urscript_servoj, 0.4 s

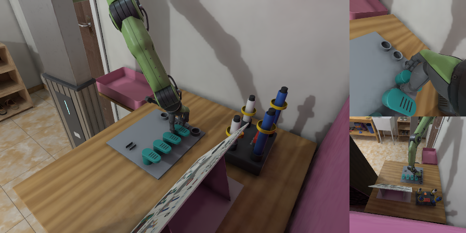R joints -57 48 44 45 46, -48 -580 59, -8 -3 -100, 100 3 -9, 50, tips 15 14 125, 24 79 126, 6 79 125, -10 40 66. Torso joints 894. Base. Camera -652 -947 662, 67 42 -61, 53 -85 0
servoj([-1.0021, 0.8460, 0.7664, 0.7929, 0.8050])
rq_move(123)
set_thumb([0.015, 0.014, 0.125])
set_index([0.024, 0.079, 0.126])
set_middle([0.006, 0.079, 0.125])
set_ring([-0.010, 0.040, 0.066])
set_torso([0.894])
set_base([0.000, 0.000, 0.0000])

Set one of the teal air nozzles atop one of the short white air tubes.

servoj([-1.0007, 0.8455, 0.7643, 0.7936, 0.8053])
rq_move(153)
set_thumb([0.015, 0.020, 0.125])
set_index([0.024, 0.074, 0.126])
set_middle([0.006, 0.073, 0.125])
set_ring([-0.010, 0.040, 0.065])
